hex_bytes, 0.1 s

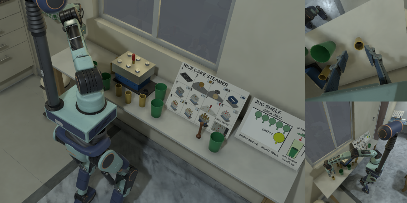R -404 1170 1711, 1 100 0, -71 1 71, 57. Base. Camera 1308, 4 69 72, 100 -6 0

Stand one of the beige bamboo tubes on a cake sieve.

800800800800800800967808836800
